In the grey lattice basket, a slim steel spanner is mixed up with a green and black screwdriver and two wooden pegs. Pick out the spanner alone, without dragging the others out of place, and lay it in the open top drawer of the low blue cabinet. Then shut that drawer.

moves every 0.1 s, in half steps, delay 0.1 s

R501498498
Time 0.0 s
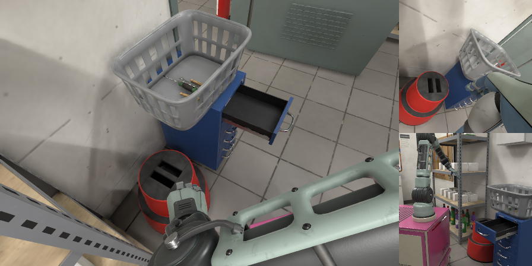C556 R482610279500600500475500597080t513490603i518589604m503590605r489590602l476588586e584518275

Rm500499500
Ri498500500m500484499r500491501l500498501
Ri496500500m500463488r500464495l502480506
Ri496500500m501452468r502446473l505455497
Ri497500500m502463463r502455456l506448474
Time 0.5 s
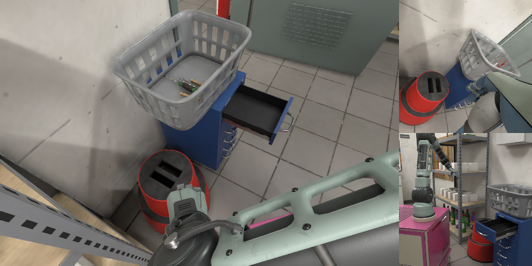C556 R482610279500600500475500597074t513490603i515589604m503563600r489567602l477577590e583518275

Rm502483472l504465460
Rr501496480
Rm500498494l500499487
Rt500501500m500500496r500501495l500501495
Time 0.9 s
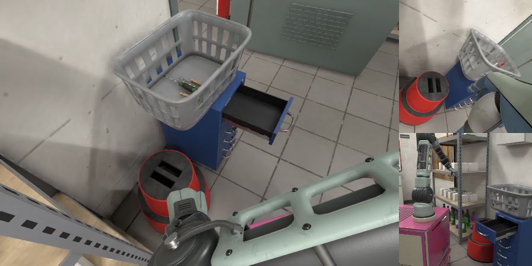C556 R482610279500600500475500597061t513489603i513589604m505537566r492533560l482532553e583518275

R500500517500502500500t500508501i500492501
R499502546500506500500t500511498i500489497
R499502573500512500500t500514492i500487493
R498502592500514500500t500513487i500488487
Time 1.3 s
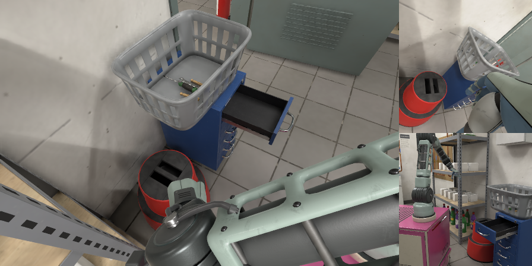C556 R482611285500600500478500598047t513499603i513579604m505537563r492534555l482533550e583518276

R497504604500516500500t500510488i500490489
R499506608500516500500t500511493i500490494
R499504608502516501500t501510497i501490498
R497504606502516501500t500505499i500497499m500500499
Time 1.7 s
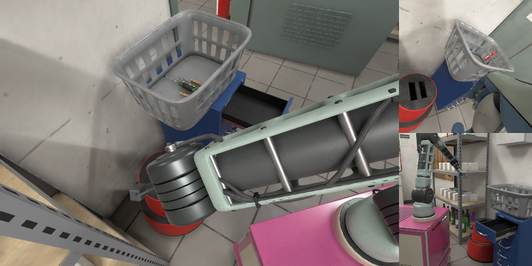C556 R482612308500600499490501599026t513513591i513565592m505537563r492534555l482533550e581518280

R496504608500516500500t501512497i502489496m500500498r500500498l501500498
R495504605500516500500t500501500i500497500m500499500r500499500l501500500
R499504608500516500500r500500501
R498504609500516500500t500499501m500500501r500500501l500500501
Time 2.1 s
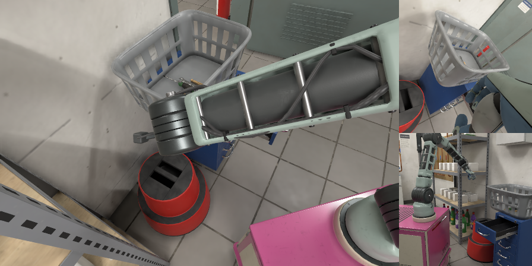C556 R481613332500600499502501600013t514521590i514557590m505536562r492534555l482533549e576520285

R497504606502516501500t500506499i501493498m500500499r500500499l500500499
R497504604502516501500t502516494i503484492m500500497r500500497l500500498
R497504606502516501500t501500500i500501500m500501500r500500501l500500501e457520526
R497504604500514500500t500495502m500500501r500500501l500500501
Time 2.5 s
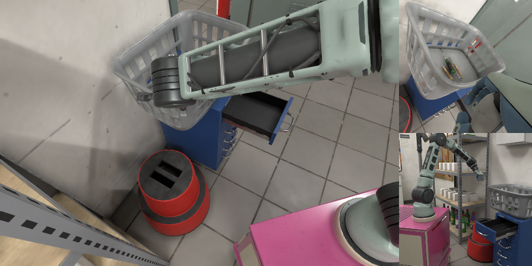C556 R481614356500600500514500599001t514528588i516548587m505536561r492534554l482533549e568523291

R497504606500516500500
R498504609502516501500i499505502m500500501
R495504605502516501500
R498504609500516500500
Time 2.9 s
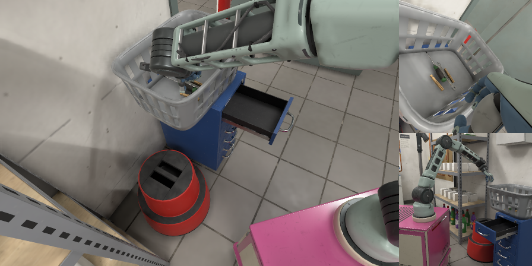C556 R480616379500600500526500597014t514521591i514558591m505536562r492534555l482533550e559529299

R499508608500516500500
R498512602502516501500
R497522604502516501500
R497532599500516500500
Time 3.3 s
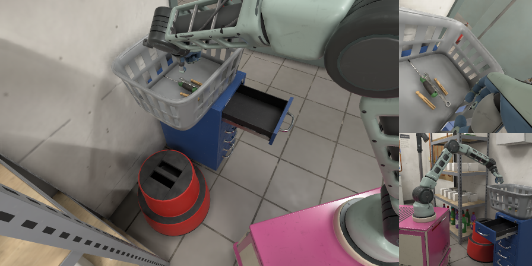C556 R480619403500600500538500593015t514520591i514559592m505537563r492534555l482533550e549538311

R499548593501516498500
R499562583500516500500
R500576569502516501500
R500586554502516501500
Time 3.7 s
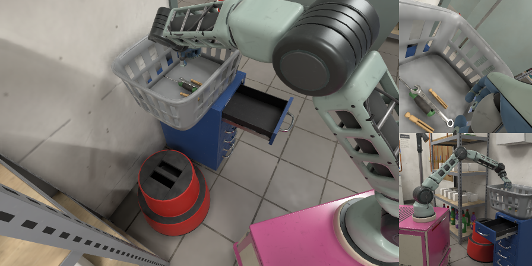C556 R479631423500600499549501587015t514520591i514559592m505537563r492534555l482533550e539551325

R500592542500512500500
R501590530500508500500
R500580520502506501500
R501566513
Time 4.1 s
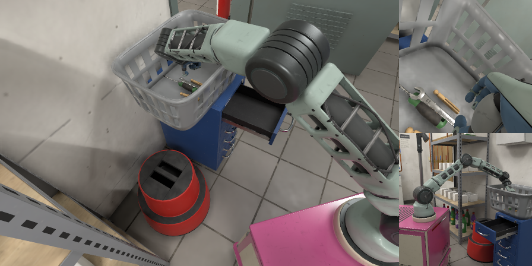C556 R479651432500600499556500583015t514520591i514559592m505537563r492534555l482533550e532565334

R501540506
R500516503
hold
hold
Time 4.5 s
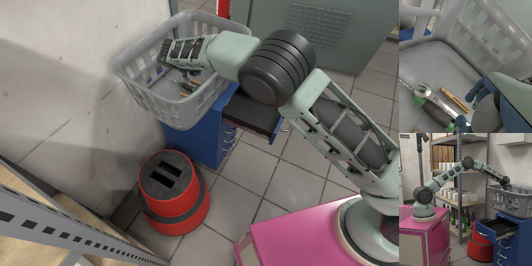C556 R479659434500600500557500582015t514520591i514559592m505537563r492534555l482533550e529571337

hold
hold
R502496497
R502494497
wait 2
R503500500
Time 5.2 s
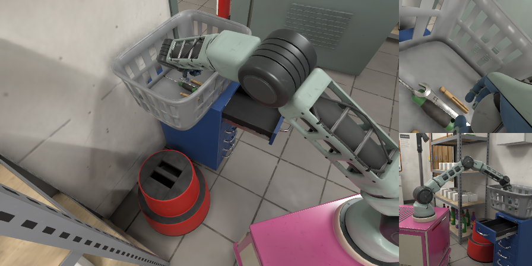C556 R479659433500600500557500582015t514520591i514559592m505537563r492534555l482533550e529570336

R503518507
R502538514500502500500
R502546514
R503542510
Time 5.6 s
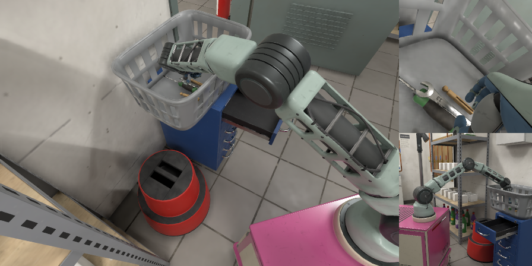C556 R479665435500600500557500582015t514520591i514559592m505537563r492534555l482533550e528574338

R504534505
R502526501
R501514498
hold
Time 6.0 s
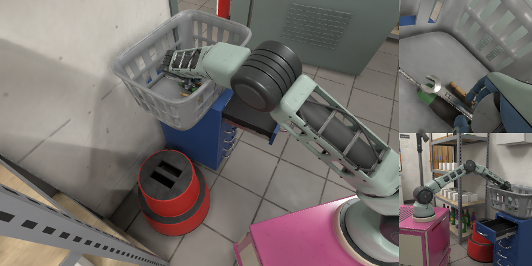C556 R480672436500600500557500582015t514520591i514559592m505537563r492534555l482533550e526578340

hold
Rt501505500i501496500
Ri501495500
Ri501495500
Ri500495500
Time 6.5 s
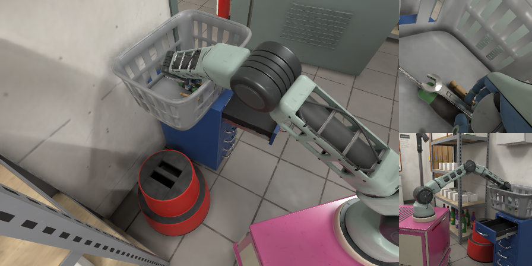C556 R480672436500600500557500582010t515523591i515556592m505537563r492534555l482533550e526579340

Rt500501500i500495500
Rt500501500i501495500
Rt500503500i500501500
Rt500504499
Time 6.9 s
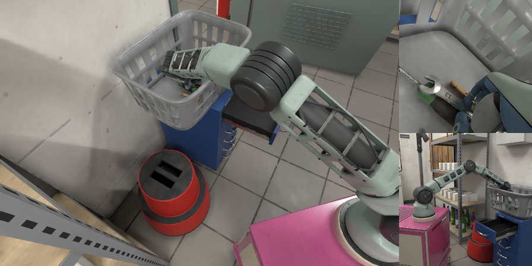C556 R480672436500600500557500582006t515525591i515551592m505537563r492534555l482533550e526579340

hold
Rt500504500
hold
Rt500503500
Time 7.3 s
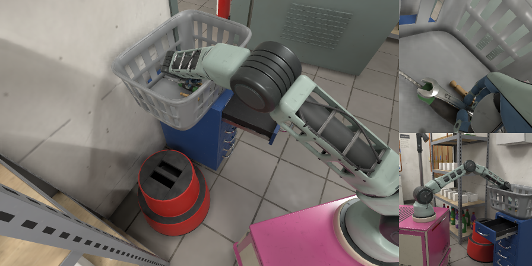C556 R480672436500600500557500582004t515529590i515553592m505537563r492534555l482533550e526579340

Rt500503500
hold
Rt500503500
Rt500499499i500497498
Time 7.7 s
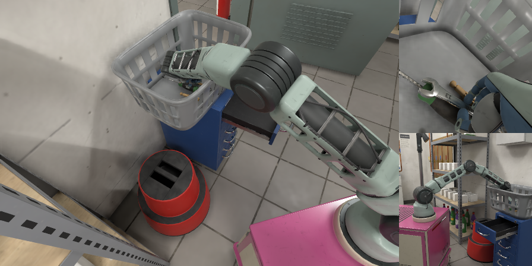C556 R480672436500600500557500582002t514531591i515554592m505537563r492534555l482533550e526579340

Rt501501498i501494497m500500498r500500498l500500498
Rm500500497l501500498
Rt501503498r500500497
Rm500500497l501500498
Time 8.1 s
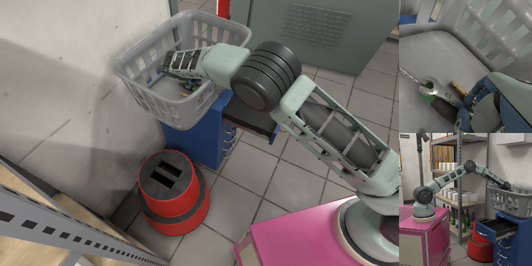C556 R480672436500600500557500582002t515530590i515552591m505537561r492534554l482533549e526579340

Rt500503499i500497499m500500497r500500498
Rr500500498l500500498
hold
R503496500m500500497r500500498l500500498
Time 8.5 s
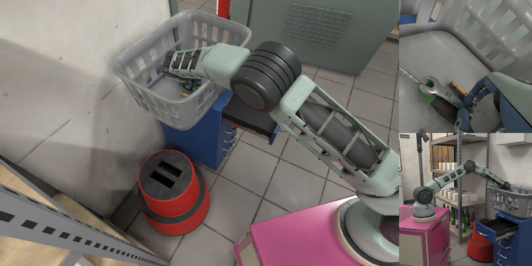C556 R480672436500600500557500582002t515530590i515552592m505537557r492533552l483533547e526579340

R503488500
R501478498
R500472500
R500472500
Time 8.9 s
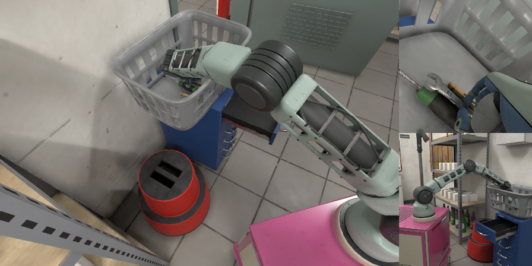C556 R480670436500600500557500582001t515530590i515552592m505537555r492533550l482533545e526578340

R501466498t500503499i501496498r500501499l500501499
R501458498
R501450498
R503452500
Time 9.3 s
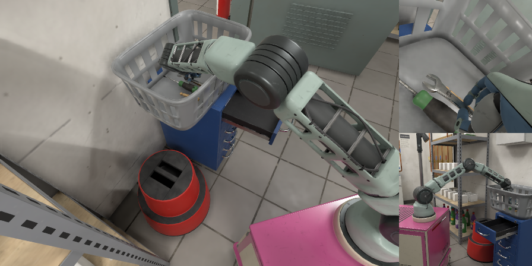C556 R480663436500600500557500582001t515530590i515552592m505537555r492534549l482534544e528574339

R503468500m500501500r500501499l500501500
R500486500
hold
R501498498
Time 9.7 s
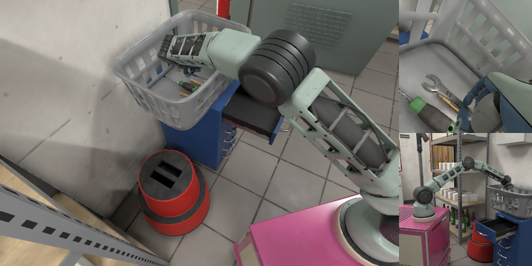C556 R480657436500600500557500582002t515530590i515552592m505537554r492535548l482535544e529572338

hold
hold
R506468499500494500500
R510436497500488500500
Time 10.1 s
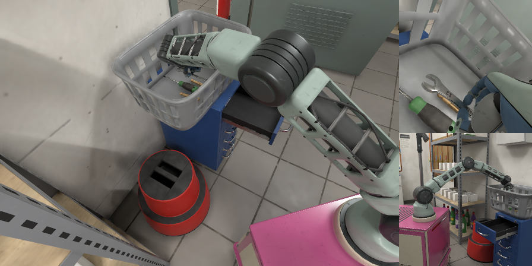C556 R480657436500600500557500582002t515530590i515552592m505538554r492535548l482535544e529572338

R514410495500484500500
R516400495500480500500
R526394492500478500500e556428484
R538394488500478500500
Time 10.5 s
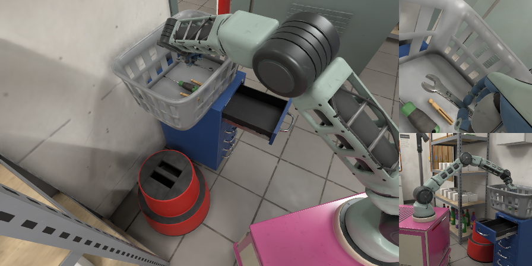C556 R482641436500600500547500588002t515530590i515552592m505538555r492535548l482535544e536561335

R555406485500478500500
R570420482500478500500
R586436476500478500500
R594456472500478500500
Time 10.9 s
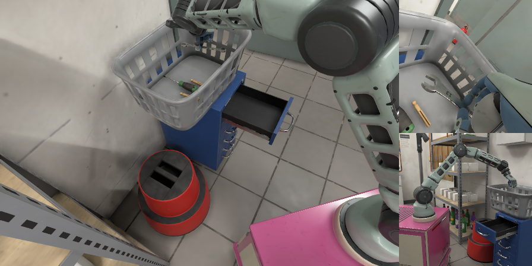C556 R494621433500600500532500595002t515530590i515552592m505538554r492535548l482535544e551544329

R603474471500478500500
R605488470499478502500
R605494470499480502500
R605496470500480500500
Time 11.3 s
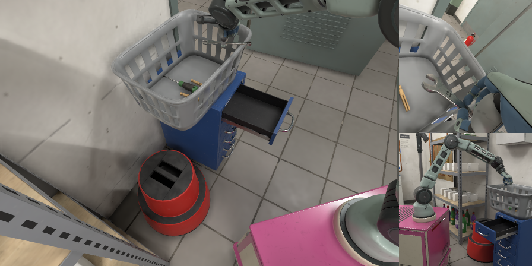C556 R515615426500600500516500599002t515530590i515552592m505538554r492535548l482535544e570529320

R604500469500478500500
R607504468500478500500
R600518471500478500500
R593536474500478500500
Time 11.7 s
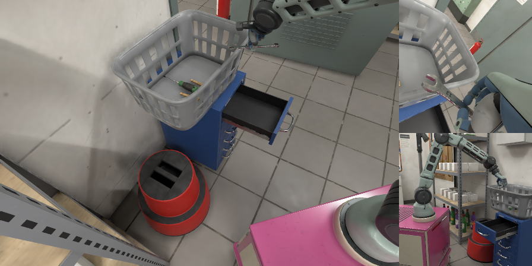C556 R538616420500600500499500600002t515530590i515552592m505538554r492535548l482535544e587521312

R581560477500478500500
R560578482500480500500
R541594488498480499500
R523602492498478499500
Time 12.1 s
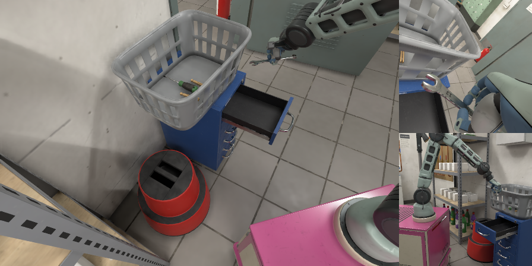C556 R555628415500600500483500599002t515530590i515552592m505538554r492535548l482535544e595519312

R510604497500478500500
R502608497500478500500
R501606498500478500500
R500602497502480501500
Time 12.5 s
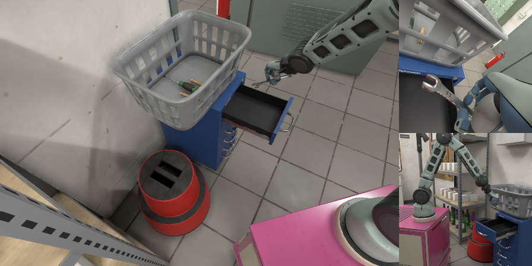C556 R559652414500600499466501594002t515530590i515552592m505538555r492535548l482535544e590525326

R500606497502480501500
R500606497500482500500e449562577
R501604498499490502500e443568572
R500602497
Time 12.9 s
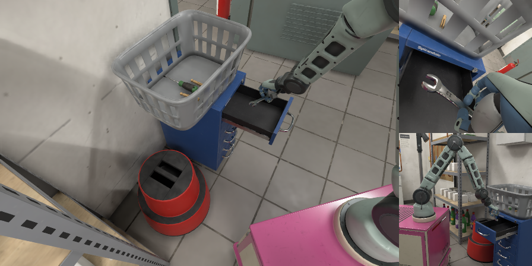C556 R559675414500600500453500588002t515530590i515552592m505538555r492535548l482535544e580537343

R501586498
R501574498
R500560500
R500548500
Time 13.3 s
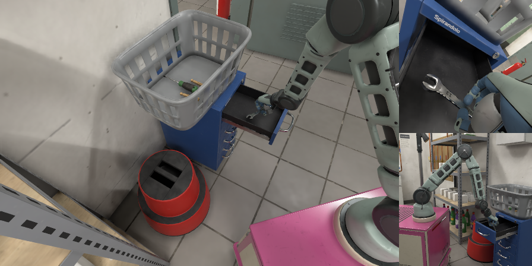C556 R559696414500600499451500587002t515530590i515552592m505538555r492535548l482535544e569551356

R500538500
R501528498
R501516498
hold
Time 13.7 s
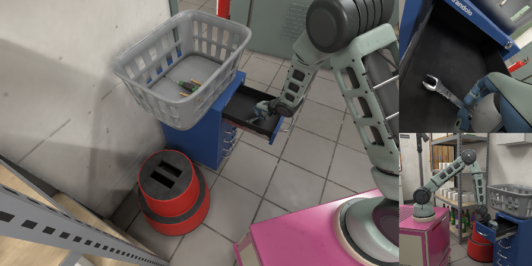C556 R559705414500600500451500587002t515530590i515552592m505538555r492535548l482535544e565559361

hold
hold
Rt499502499i500497499
Rt500501500i500499500
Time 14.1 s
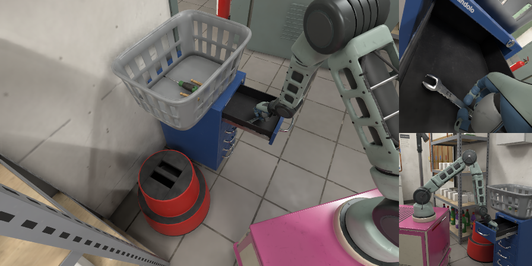C556 R559706414500600500452500587002t515530590i515552592m505538555r492535548l482535544e564560362

Rt500499500i500501500
Rt500498500i500502500
Rt500496500i500504500
Rt500493501m500499503r500500502l500499502
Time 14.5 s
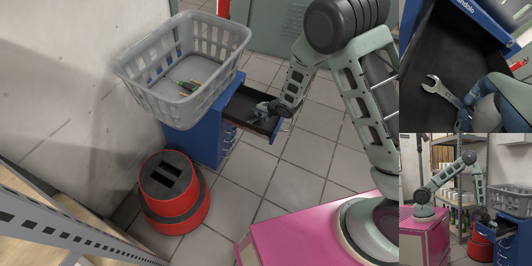C556 R559706414500600500452500587004t515529590i515553592m505538555r492535548l482535544e564560362

Rm500499505r500498503l500499503
Rt500496500m500500505r500499505
Rm500500505l500500503
Rt500499500r500500503
